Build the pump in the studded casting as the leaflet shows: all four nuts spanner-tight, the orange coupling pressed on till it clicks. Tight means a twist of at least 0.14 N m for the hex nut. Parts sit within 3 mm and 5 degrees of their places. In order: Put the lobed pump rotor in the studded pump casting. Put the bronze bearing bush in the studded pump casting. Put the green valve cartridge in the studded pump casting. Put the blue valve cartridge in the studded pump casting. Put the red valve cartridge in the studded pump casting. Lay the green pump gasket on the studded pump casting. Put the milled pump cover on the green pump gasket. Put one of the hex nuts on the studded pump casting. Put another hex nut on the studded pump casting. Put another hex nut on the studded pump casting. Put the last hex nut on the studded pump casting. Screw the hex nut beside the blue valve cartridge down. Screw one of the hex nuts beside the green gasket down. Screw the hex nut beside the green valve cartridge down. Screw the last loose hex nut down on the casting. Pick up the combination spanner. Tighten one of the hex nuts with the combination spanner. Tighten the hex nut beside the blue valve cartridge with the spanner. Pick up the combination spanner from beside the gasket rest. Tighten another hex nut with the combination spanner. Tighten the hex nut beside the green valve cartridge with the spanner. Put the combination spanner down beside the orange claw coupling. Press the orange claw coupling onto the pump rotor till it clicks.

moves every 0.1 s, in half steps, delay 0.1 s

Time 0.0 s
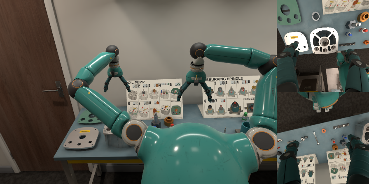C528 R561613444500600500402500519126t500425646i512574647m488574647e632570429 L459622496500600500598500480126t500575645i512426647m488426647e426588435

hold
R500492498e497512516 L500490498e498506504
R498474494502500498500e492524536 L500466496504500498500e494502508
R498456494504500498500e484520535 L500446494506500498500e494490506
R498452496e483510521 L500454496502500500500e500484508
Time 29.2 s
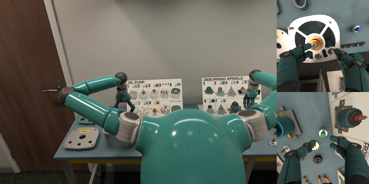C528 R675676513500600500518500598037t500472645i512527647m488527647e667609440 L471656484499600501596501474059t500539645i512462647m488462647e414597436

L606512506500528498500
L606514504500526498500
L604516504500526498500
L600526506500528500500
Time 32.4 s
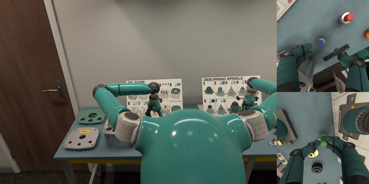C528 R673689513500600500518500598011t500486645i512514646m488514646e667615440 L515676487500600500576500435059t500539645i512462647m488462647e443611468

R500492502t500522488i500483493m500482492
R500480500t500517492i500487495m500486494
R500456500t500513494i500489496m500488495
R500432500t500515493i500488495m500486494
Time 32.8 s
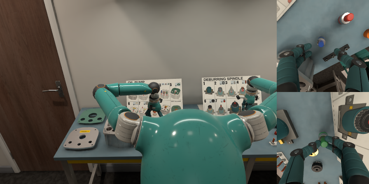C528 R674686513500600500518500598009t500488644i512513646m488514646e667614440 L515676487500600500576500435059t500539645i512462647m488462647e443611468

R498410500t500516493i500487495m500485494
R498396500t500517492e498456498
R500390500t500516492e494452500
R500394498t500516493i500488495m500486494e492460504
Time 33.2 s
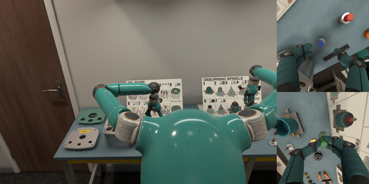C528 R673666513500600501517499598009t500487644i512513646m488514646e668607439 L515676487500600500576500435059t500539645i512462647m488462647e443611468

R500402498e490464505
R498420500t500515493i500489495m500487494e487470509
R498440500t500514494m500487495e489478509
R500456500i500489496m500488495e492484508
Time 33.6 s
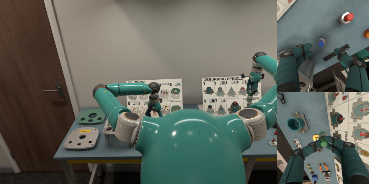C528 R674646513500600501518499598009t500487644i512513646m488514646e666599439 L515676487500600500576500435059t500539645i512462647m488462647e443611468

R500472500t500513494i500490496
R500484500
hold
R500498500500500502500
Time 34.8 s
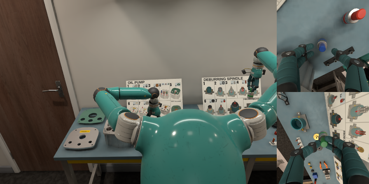C528 R674641513499600500517500598009t500487644i512513646m488514646e664596440 L514686487500600500576499435047t500532645i512468646m488468646e442616468

Lt500497500i500502500m500502500
Lt500486496i500512497m500511497
Lt500499500i500501500m500501500
Lt500493499i500506499m500506499
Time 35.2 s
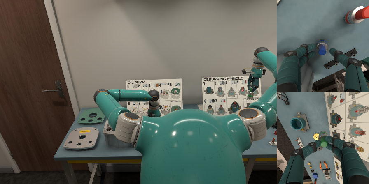C528 R674641513499600500517500598009t500487644i512513646m488514646e664596440 L514689487500600500576500435030t500523644i512476645m488475645e443618468

Lt500498502i500503501m500503501
Lt500491501i500510501m500510501
Lt500492501i500510501m500510501
Lt500493498i500505499m500505499
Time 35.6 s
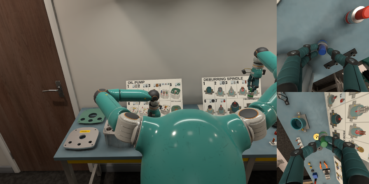C528 R674641513499600500517500598009t500487644i512513646m488514646e664596440 L514689487500600500576500435020t500518645i512481647m488481646e443618468

Lt500482492i500513495m500513495
Rt500514494i500489496 Lt500480490i500514493m500514493
Lt500480490i500517493m500516493
R494498498 Lt500479488i500519491m500518492
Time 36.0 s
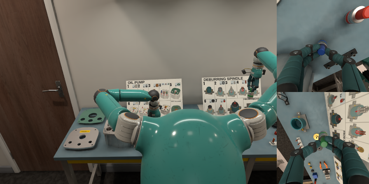C528 R674641513499600500517500598009t500487644i512513646m488514646e664596440 L514689487500600500576500435009t500512644i512485646m488486645e443618468

R471498490 L500492500t500478488i500520491m500519492
R443498483 L500480500
R417498473500488500500 L500454500
R402498468500472500500t500513494i500490496m500488495 L498430498500502500500
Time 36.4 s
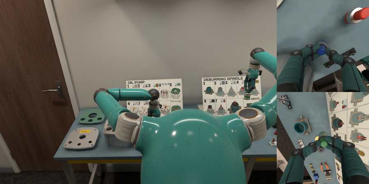C528 R665641511500600500516500599009t500487644i512513646m488514646e666596437 L514686487500600500576500435008t500512643i512486645m488487645e443617468

R396498466500458500500m500489495e507488482 L498406498500508500500e498446496
R396498466500448500500t500512495i500491496 L498394496500512502500e498438494
R396498468498442502500 L493390488500516500500t500479489i500519492m500517493e493440488
R398498468498442502500 L485396475498516500500e485446481
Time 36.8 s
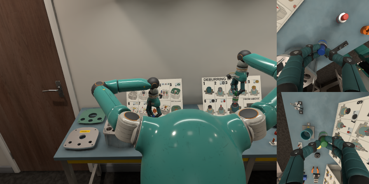C528 R642641503501600501483499598009t500487644i512513646m488514646e668594433 L513665487500600501571501430008t500512643i512486645m488487645e442607467

R396498466500442502500 L475406454498514500500
R394496468500442502500 L466418440500514500500
R396498466498442500500 L464438438500512502500
R396498466500442500500 L471454448t500480490i500518492
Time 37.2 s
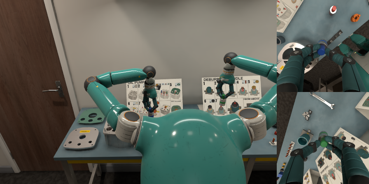C528 R620641495500600500442500581009t500487645i512513646m488514646e666593436 L507646476500600501563500422008t500512643i512486646m488487645e436596461

R398498468500442500500 L484474469498502500500
R398498468498442502500e463494542
R396498468498444502500e457492546
R396498468500444500500e449496549 Lt500481490m500515493
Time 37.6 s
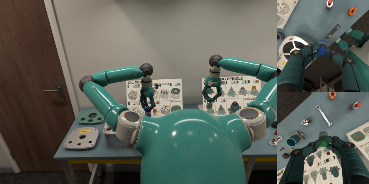C528 R597641488500600500413500549009t500487645i512513646m488514646e659593445 L505641471500600500561500421008t500512644i512486646m488487645e432592456

R396498466500444500500e443498551
R398496466500450500500e439496548 Lt500481491i500517493
R412500471500470502500e441496543
R429498478
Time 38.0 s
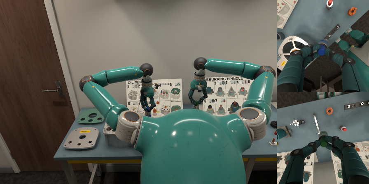C528 R575641480500600500401500512009t500487645i512513646m488514646e647592456 L504642471500600500561500421008t500512644i512486646m488487645e432593456

R461498488
R488498495
Lt500482491i500516493m500514494
hold
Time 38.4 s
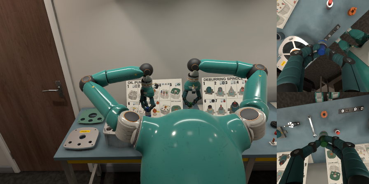C528 R568641478500600500401500510009t500487645i512513646m488514646e640591460 L505641471500600500561500421008t500512644i512486646m488487645e432593456

Lt500483492
Li500515494 B500502500
Lm500513495 B499505500
B499509500
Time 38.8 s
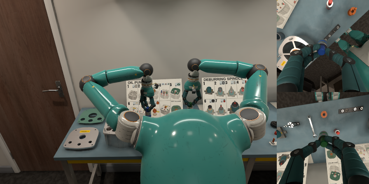C528 R567641478499600500401499511009t500487645i512513646m488514646e640592460 L504641471500600500561500421009t500512644i512486646m488487645e432593456

B498512500
Rt500513494i500490496 B498516500
B498519500
Lt500484493 B498522501
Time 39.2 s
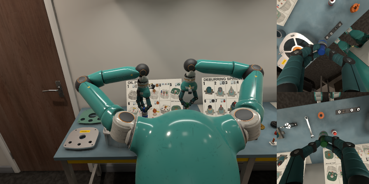C528 R561641478499600500401499511009t500487645i512513646m488514646e635592460 L498641470500600500561500421009t500512644i512486646m488487646e426593456

B497525501
B496528500
B496530500
Lt500485493i500513494m500511495 B496532501
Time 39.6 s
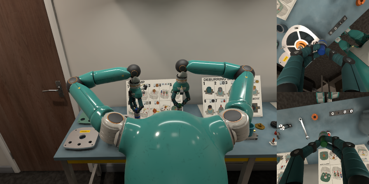C528 R550641477499600500401499510009t500487645i512512646m488514646e624592459 L487642469500600500562500421009t500513644i512486646m488487646e416593455

Lt500486493 B496534501
Li500513495m500511496 B496536500
Lt500486494 B496537500
B495537501
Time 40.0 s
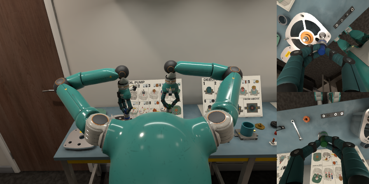C528 R534641476499600500401499510009t500487645i512512646m488514646e609592458 L471642468500600500562500421009t500513644i512486646m488487646e401593454

B495538501
B495538500
Lt500487494i500512495m500510496 B496538500
B496538501
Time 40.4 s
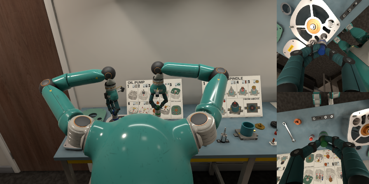C528 R517641474499600500401499510009t500487645i512512646m488514646e592592457 L454641466500600500562500421009t500513645i512486646m488487646e384593452

B495538501
B495536500
B496534500
B496533501
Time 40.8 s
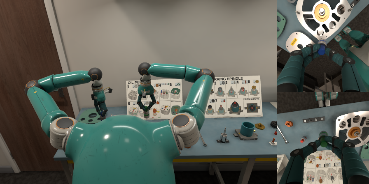C528 R501641473500600500401499510009t500487645i512513646m488514646e575592455 L437642465500600500562500421009t500513645i512486646m488486646e367593451

B496531501
B497528500
B497525500
B497523500
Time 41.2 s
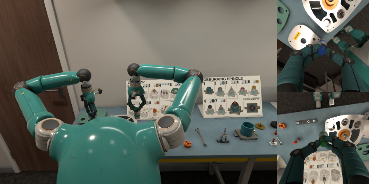C528 R487641472500600500400500510009t500487645i512513646m488514646e561592454 L424642464500600500562500422009t500513645i512486646m488486646e353593449

B498520500
B498517500
B498513501
B499509501
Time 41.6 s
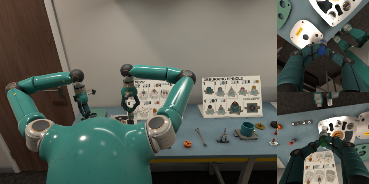C528 R479641471500600500400499510009t500487645i512513646m488514646e552592454 L416642463500600500562500422009t500513645i512486646m488486646e344593448

B500506500
hold
hold
hold
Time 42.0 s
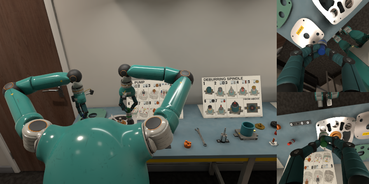C528 R477641471499600500400499510009t500487645i512513646m488514646e549592454 L414642463500600500562500422009t500513645i512486646m488486646e341593448

hold
hold
hold
R498520498 L499498522
